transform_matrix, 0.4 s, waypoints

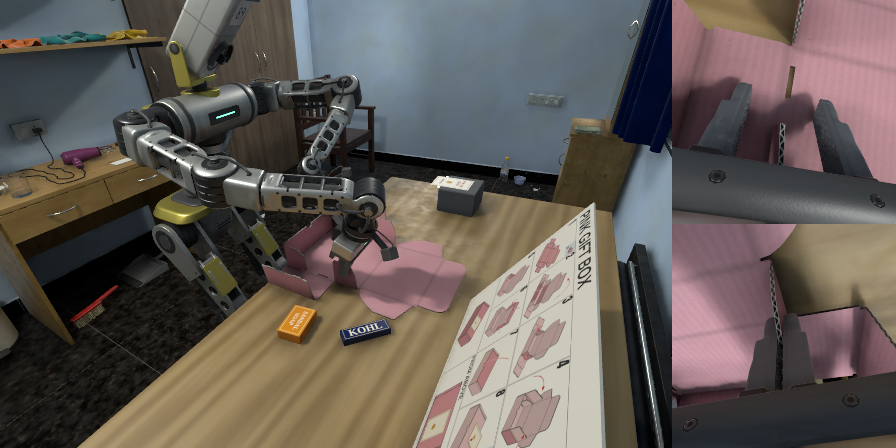R 540 -173 48, -33 8 -94, -9 -99 -5, 2. L 464 48 25, 67 -7 -74, -9 -100 1, 50. Base. Camera 835 -734 528, -42 76 -49, 89 45 -6
right matrix: 0.941 -0.088 -0.328 0.540 -0.066 -0.995 0.078 -0.173 -0.333 -0.052 -0.942 0.048; gripper: 0.002
left matrix: 0.737 -0.093 0.670 0.464 -0.065 -0.996 -0.067 0.048 0.673 0.005 -0.740 0.025; gripper: 0.050
base: 0.000 0.000 0.000

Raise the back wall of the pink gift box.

right matrix: 0.996 -0.074 -0.057 0.527 -0.072 -0.996 0.049 -0.172 -0.060 -0.044 -0.997 0.054; gripper: 0.000
left matrix: 0.730 -0.089 0.678 0.465 -0.066 -0.996 -0.060 0.048 0.681 0.000 -0.733 0.020
